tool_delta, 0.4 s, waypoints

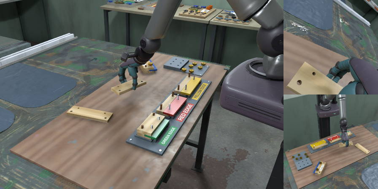R -49 512 983, 0 100 -1, -66 1 75, 51, tips 15 13 125, 24 78 125, 6 79 125, -10 40 58, -21 40 53. Base. Camera 602, 1 50 87, 100 -1 0

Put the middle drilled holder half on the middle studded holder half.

R486476496499500557485t501521497i499489499m500490498r500502498l500501499
